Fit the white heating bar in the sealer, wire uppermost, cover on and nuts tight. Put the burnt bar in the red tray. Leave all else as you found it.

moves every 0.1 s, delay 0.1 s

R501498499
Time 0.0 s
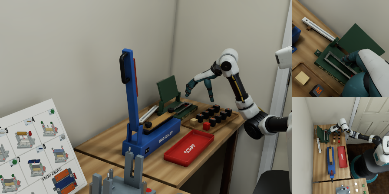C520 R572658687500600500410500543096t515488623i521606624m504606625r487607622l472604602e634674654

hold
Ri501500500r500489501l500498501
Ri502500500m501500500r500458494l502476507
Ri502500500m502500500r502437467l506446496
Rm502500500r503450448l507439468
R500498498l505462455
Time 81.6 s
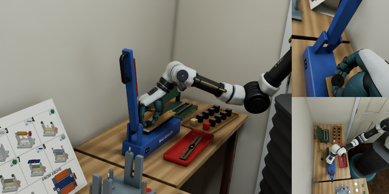C520 R514661613500600500406500467019t514529624i524563625m507563625r490543556l478542551e614629615

R501499499500525500500
R501499499500542500500
R501499499500553500500
R501499499501551500500t503516496
R501499499501535499500
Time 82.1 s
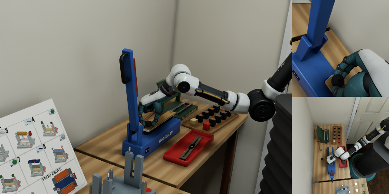C520 R515661613500600499405500530019t514529624i524563625m507563625r490543556l478542551e615633600

hold
R501499499500503500500
Rt504515496
hold
Rt502507498i499496499m500497499
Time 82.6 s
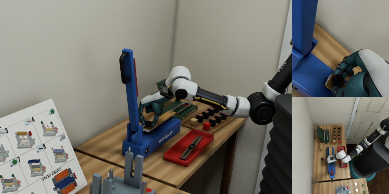C520 R515661613499600499409500542019t514528624i524563625m507563625r490543556l478542551e614632596

R502498498t499500500i500499500m500499500
Rt500498500i500502500m500502500
Rt500496500i500504500m500504500
Rt500490500i500510500m500511500r500499502l500499501
Rt501493500i500510500m500512500r500498506l501497503
R493498497i500506500m500507500r500499505l500499504
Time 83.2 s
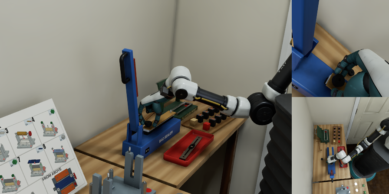C520 R515661612500600499409500542038t514520624i524573625m507573626r490541558l478541552e614633596

R479498494m500501500r500499503l500499503
R470498496r500500502l501499505
R471498506r500500502
R481498518r500500502l501500504
R496498526t499506500r500500502l500500502
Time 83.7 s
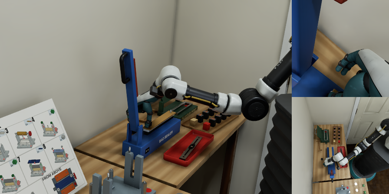C520 R504661613500600499409500542044t519516625i524575625m507575626r490541563l479539558e604627596

R512498524t496506500r500500502
R526499514t493502500r500500502
R529500498t492497500
R522500482t495493501
R506500473t498491501
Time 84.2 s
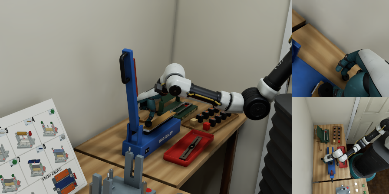C520 R512661618500600499409500542035t510524624i524575625m507575626r490541565l479539559e612631600

R490499474t502493501
R479499485t506496501
R474499502t509502501
R481499517t508507500
R495499527t504510499
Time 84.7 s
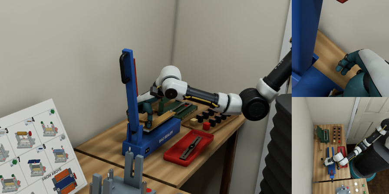C520 R504661613500600499409500542048t519511625i524575625m507575626r490541565l479539559e604627596

R512499524t498510499
R526499515t493506499
R530500498t491500500
R523500482t493493501
R507500473t497489502
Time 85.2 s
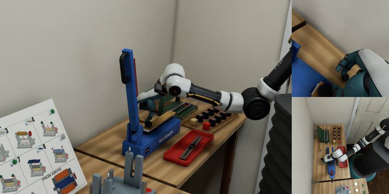C520 R512661618500600500409500542031t512528623i524575625m507575626r490541565l479539559e612631600

R490500473t501489502
R479499483t507492501
R474499500t510500501
R481499517t509507500
R495499527t504510500
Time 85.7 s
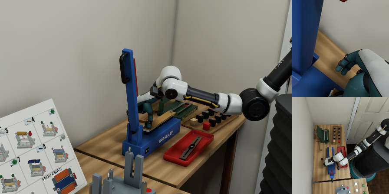C520 R504661613500600499409500542049t519510625i524575625m507575626r490541565l479539559e605627596

R512499525t499511499
R525499515t493507499
R529500499t491499500
R523501482t492492501
R508501473t496488502
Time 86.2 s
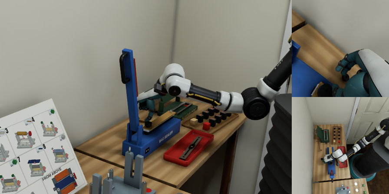C520 R511661618499600500409500542031t512529622i524575625m507575626r490541565l479539559e612631600

R491501472t500488502
R479499483t507491502
R474499500t510500501
R481499517t509506501
R495499527t504510500
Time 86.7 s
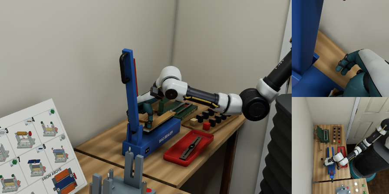C520 R504661613500600499409500542050t519510625i524575625m507575626r490541565l479539559e605627596

R512499525t499511499
R525499515t493507499
R532500497t491499500
R531501479t491492501
R523501472500500499500t495487502
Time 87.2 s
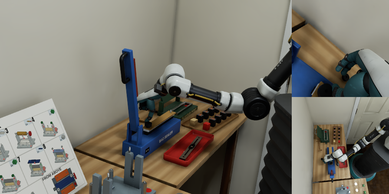C520 R512661618499600500409500542030t512529623i524575625m507575626r490541565l479539559e613631600

R511500479t500487502
Rt502494501
Rt503499500
Rt503502500
hold
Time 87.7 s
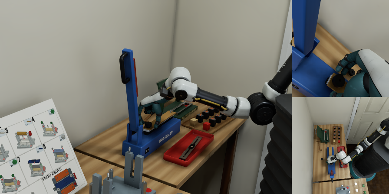C520 R515661612500600500409500542041t514518624i524575625m507575626r490541565l479539559e614632596

hold
R502498498
R502498498
R502499499
hold
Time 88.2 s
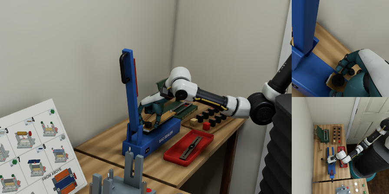C520 R515662612500600500409500542040t515519624i524575625m507575626r490541565l479539559e615633596

hold
hold
R486497494500498500500
R472497491500496500500
R466497497500495500500
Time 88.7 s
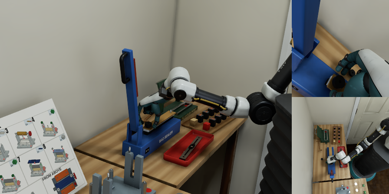C520 R510661611500600499408501540041t515518625i524575625m507575626r490541565l479539559e610630595

R474498509501495501500
R487498521501495501500
R502498525500494501500t498503500
R518498520500494500500t495502500
R529499508500494500500t493498500
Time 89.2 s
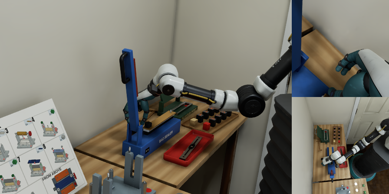C520 R505661619500600500405500532035t517525624i524575625m507575626r490541565l479539559e607628602

R527499490500495500500
R518499477500495500500t498494500
R500498471501495500500t500496500
R485498475500494500500t503497500
R475498489500495500500t504500500
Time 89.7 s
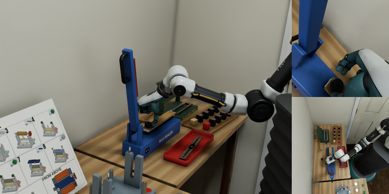C520 R510661610500600500403500523045t511515624i524575625m507575626r490541565l479539559e611631598

R474499505500495500500t504503500
R484499519500495500500t502506500
R497498526500494501500t499507500
R515498523501495500500t495505500
R527499513501495500500t493500500
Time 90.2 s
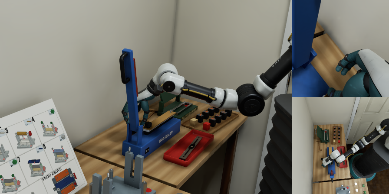C520 R504661617500600500401500515035t519525624i524575625m507575626r490541565l479539559e606627604

R533500495500494500500t494496500
R533501481500491500500t497491501
R521499481500477500500t500493501
R508498491500460500500t502496501
R500498501500449500500t502499500
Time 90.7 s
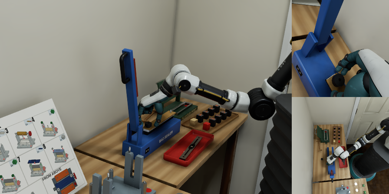C520 R515661612500600500401500485041t513518625i524575625m507575626r490541565l479539559e616631610

R500499503499447500500t502501500
R500498502499446500500
R500497500499446500500
R500496499500446500500
R500496499499449500500
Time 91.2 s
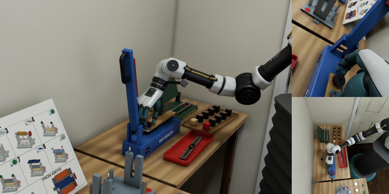C520 R515662613500600501450501414040t515519625i524575625m507575626r490541565l479539559e602620620

R500496499499466500500
R501497499499485500500
hold
hold
hold
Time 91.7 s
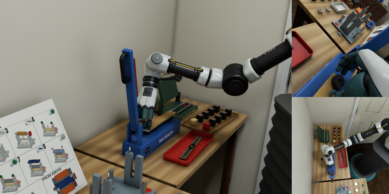C520 R515661613501600499478500402040t515519625i524575625m507575626r490541565l479539559e593613618

hold
R500498499
R499499500
hold
hold
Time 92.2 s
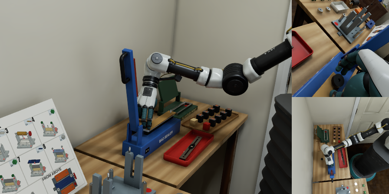C520 R514662613501600500478500403040t515519625i524575625m507575626r490541565l479539559e593613618

hold
R502497499t500506500i500494500m500493500
R502497499501501501500t500512500i500488500m500487500
R501497499501502501500t500512500i500488500m500487500
R501498499t500505499i499497499m499497499
R501498499500502500500t502518494i498492497m499492496r500500498l500501498
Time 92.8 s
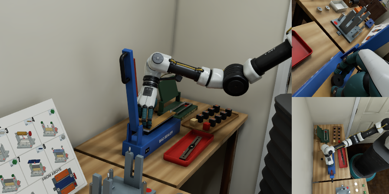C520 R514661613500600500476500403022t515528625i524565626m507564626r490541565l479539559e594614618

R501499499500502500500t504533486i497485494m499485492r500500497l501500497
R501498499500504500500t505539480i497480492m499481490l501500497
R501497498500508500500r500500497l501501497
R502497498500518500500t506538481i497479492m499481491r500500497l501500498
R502497498500528500500t506538481l500500498
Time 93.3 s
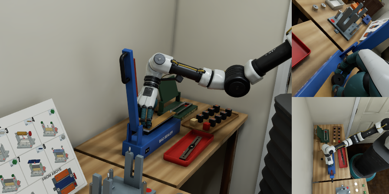C520 R514662613500600500464500407017t514531623i523565625m505563624r490541561l479540555e597616619

R501497498500535501500r500500497l500500498
R501498498500536501500
R501498498500537500500t505536483i498480493m501483492r500501497l500501498
R501498498500537500500
R501498498500536500500t505534484i498481493m500484492r499501498
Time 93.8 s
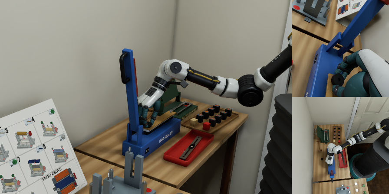C520 R515661613500600500418500442017t514531624i524564625m507563625r491541557l479540552e610626619

R501498498501536500500t505533485i497483494m499485493r499501499l500501499
R501498498501536500500t505531487i497485495
R501498498501537500500t505530488m499486494r500502499l500501499
R501498498500537500500t505529488i498485495
R500498498500537500500t506528489i498486495m499487494
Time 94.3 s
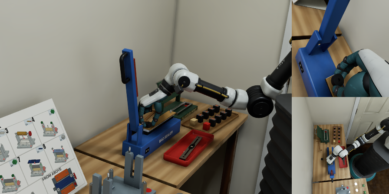C520 R515661613500600500400500499018t512530624i524563625m506563625r490543556l478542551e616632607

R500498498501536500500
R500498498501536499500t507527489
R500498498501536499500i498488496
R500498498501537499500t508528489i498487496
R500498498501537500500t509530488i497486495m498485493
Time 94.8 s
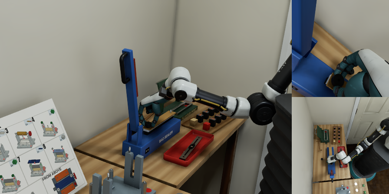C520 R515661613500600500417500556018t511530624i524563625m507564625r490543556l478542551e613632593

R500497498501535500500
R500497498501524499500
Rt512531488
hold
Rt513532486m500482492
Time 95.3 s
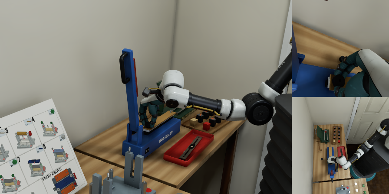C520 R514661612500600500439500580018t512530624i523562625m505565625r490543556l478542551e608629587

Rt511532486
Rt511531487
hold
R503497500
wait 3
Rt505517495i499493498m500491497
R503497500500499500500t499500500i500499500m500499500
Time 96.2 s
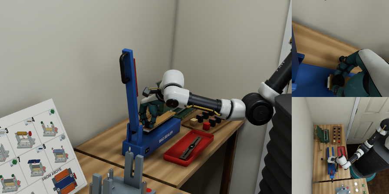C520 R514661612501600500439500579018t514530624i524562625m506565626r490543556l478542551e608630587

R503497500500497500500t500498500i500502500m500502500
R503497500500491500500t500496500i499504500m500504500
R503498500500472500500t501492500i499508500m500508499r500499502l500499501
R502499500499451500500t501492500i499509500m500506499r500496504l501497503
R502499501499440500500t501495500i500506500m500503500r500499505l501498505
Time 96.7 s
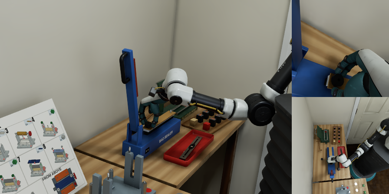C520 R515661612501600500416501554035t514522624i523571625m506573625r490542558l478540552e613632593

R501498501500438501500t501499500i500501500r500499503
R500498500500439501500m500499500r500501504l500500502
R500498499499439501500l500500502
R500498498499440500500r500501503
R501498499499439500500r500500502l500500502
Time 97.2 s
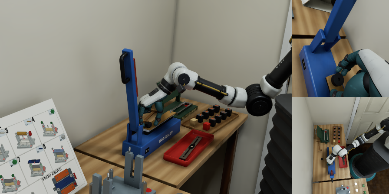C520 R515661613501600501410501457036t515521624i523572625m506572625r490542563l478539557e613628616

R500498499499440500500
R500497499499441500500r500499501l500500502
R500497498498446500500r500499501
R501496498498466500500l501500501
R502497498499485500500r500499501
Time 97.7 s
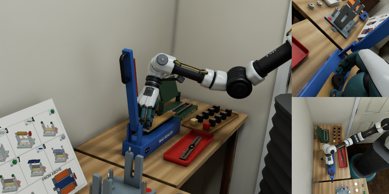C520 R515661613500600500475500403036t515521624i523572625m506572625r490541565l478539559e594614618

hold
R502498500500500500500
hold
hold
hold
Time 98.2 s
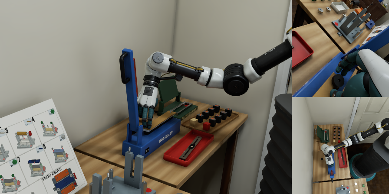C520 R515661613500600500478500403036t515521624i523572625m506572625r490540566l479539559e594614618

hold
hold
R501499499
hold
hold
hold
